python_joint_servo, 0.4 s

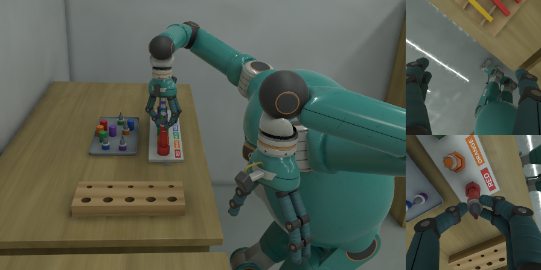R joints 123 83 -72 129 112 -91 -78, 387 -192 118, -4 1 -100, -89 45 4, 15, tips 0 -16 145, 12 16 146, -12 16 146. L joints 111 147 -62 120 -59 105 -49, 239 498 215, 0 0 -100, 57 -82 0, 126, tips 0 75 145, 12 -74 147, -12 -74 147. Torso joints 345. Base. Camera 434 1098 653, -12 -91 -40, -99 11 5
right.servo_j([2.153, 1.446, -1.252, 2.253, 1.961, -1.593, -1.367])
right.gripper.move(0.015)
right.move_thumb(0.000, -0.016, 0.145)
right.move_index(0.012, 0.016, 0.146)
right.move_middle(-0.012, 0.016, 0.146)
left.servo_j([1.930, 2.562, -1.076, 2.086, -1.022, 1.836, -0.859])
left.gripper.move(0.126)
left.move_thumb(0.000, 0.075, 0.145)
left.move_index(0.012, -0.074, 0.147)
left.move_middle(-0.012, -0.074, 0.147)
torso.move(0.345)
base.move(0.000, 0.000, 0.000)

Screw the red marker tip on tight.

right.servo_j([2.215, 1.485, -1.328, 2.283, 1.956, -1.531, -0.456])
right.gripper.move(0.000)
right.move_thumb(0.000, -0.004, 0.140)
right.move_index(0.012, 0.007, 0.143)
right.move_middle(-0.012, 0.006, 0.142)
left.servo_j([1.930, 2.563, -1.077, 2.087, -1.022, 1.835, -0.860])
